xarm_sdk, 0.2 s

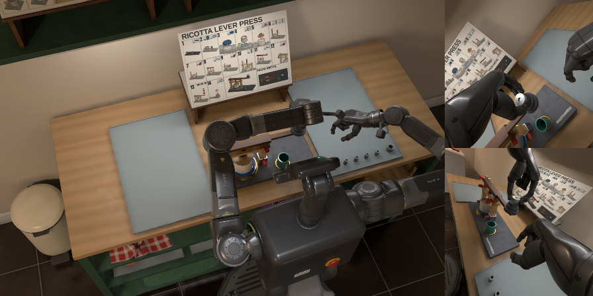R 352 -327 181, 1 37 -93, 76 60 25, 15, tips 15 26 124, 15 69 125, 7 43 74, -10 41 66, -22 39 60. L 417 -198 243, 0 5 -100, -93 36 2, 25, tips 15 -26 125, 24 -66 126, 6 -68 125, -10 -40 66, -21 -39 59. Base. Camera -410 425 1708, 48 -19 -86, -35 -94 1
right.set_servo_cartesian([351.6, -327.2, 180.7, 164.8, -16.1, 132.3])
right.set_gripper_position(134)
right.move_thumb(15.4, 25.9, 123.9)
right.move_index(15.3, 68.8, 125.1)
right.move_middle(6.6, 43.3, 73.8)
right.move_ring(-9.9, 40.6, 66.5)
right.move_little(-21.5, 38.8, 59.9)
left.set_servo_cartesian([416.7, -197.7, 243.1, 179.0, 2.5, -111.1])
left.set_gripper_position(224)
left.move_thumb(15.3, -26.4, 124.7)
left.move_index(24.0, -65.6, 125.8)
left.move_middle(6.4, -67.6, 125.4)
left.move_ring(-10.2, -39.9, 65.7)
left.move_little(-21.1, -39.3, 59.4)
base.move(0.0, 0.0, 0.0)

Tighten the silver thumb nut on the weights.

right.set_servo_cartesian([352.1, -327.0, 180.5, 164.8, -16.1, 132.3])
right.set_gripper_position(135)
right.move_thumb(15.5, 25.9, 123.9)
right.move_index(15.3, 68.4, 125.1)
right.move_middle(6.5, 43.4, 74.0)
right.move_ring(-10.0, 40.7, 65.9)
right.move_little(-21.1, 39.3, 59.5)
left.set_servo_cartesian([417.6, -197.1, 242.2, 178.1, 1.8, -139.6])
left.set_gripper_position(65)
left.move_thumb(16.3, -45.4, 119.6)
left.move_index(23.0, -59.6, 123.8)
left.move_middle(6.4, -57.6, 122.4)
left.move_ring(-10.2, -39.9, 62.7)
left.move_little(-21.1, -39.3, 56.4)
base.move(0.1, 0.1, 0.0)
